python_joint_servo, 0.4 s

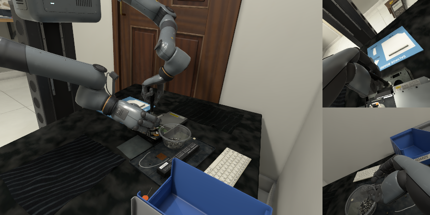R joints 37 47 -74 100 152 33 -17, 546 -8 635, 30 81 -50, 94 -34 1, 9, tips 17 29 123, 25 64 125, 6 44 75, -13 40 67. L joints 46 47 -69 96 96 -90 -116, 412 154 612, 1 -1 -100, 98 20 0, 8, tips 16 -34 123, 24 -58 124, 6 -58 124, -14 -43 56. Torso joints 526. Base. Camera 883 -468 960, -50 74 -44, 81 59 7
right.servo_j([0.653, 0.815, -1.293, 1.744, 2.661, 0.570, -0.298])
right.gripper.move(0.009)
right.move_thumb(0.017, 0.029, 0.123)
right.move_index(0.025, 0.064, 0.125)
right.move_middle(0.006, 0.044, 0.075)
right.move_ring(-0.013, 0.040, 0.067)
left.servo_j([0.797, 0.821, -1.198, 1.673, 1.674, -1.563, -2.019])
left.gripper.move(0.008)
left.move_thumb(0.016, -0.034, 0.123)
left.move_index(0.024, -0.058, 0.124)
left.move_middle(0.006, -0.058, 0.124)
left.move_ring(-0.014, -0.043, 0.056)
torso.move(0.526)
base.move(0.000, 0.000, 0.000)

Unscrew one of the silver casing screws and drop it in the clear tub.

right.servo_j([0.653, 0.815, -1.293, 1.744, 2.662, 0.571, -0.298])
right.gripper.move(0.008)
right.move_middle(0.006, 0.043, 0.075)
right.move_ring(-0.013, 0.041, 0.067)
left.servo_j([0.577, 1.039, -1.051, 1.877, 1.674, -1.074, -1.365])
left.gripper.move(0.000)
left.move_thumb(0.022, -0.070, 0.105)
left.move_index(0.022, -0.038, 0.114)
left.move_middle(0.006, -0.040, 0.113)
left.move_ring(-0.013, -0.042, 0.057)
